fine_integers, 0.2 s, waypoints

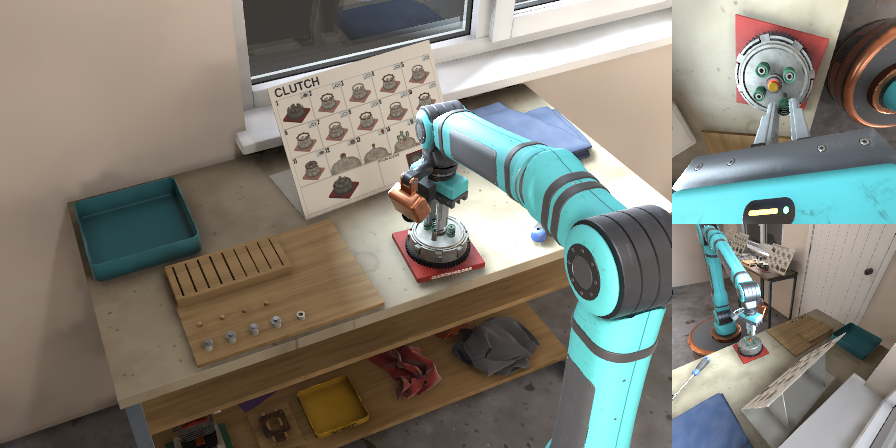R 580 -250 111, 0 0 -100, -100 0 0, 16. Camera -161 671 1103, 57 -50 -65, -68 -74 -2
57958,-25027,11077,22160,-22235,-19,1595

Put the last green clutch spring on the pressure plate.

57947,-24997,9682,22162,-22236,-14,0
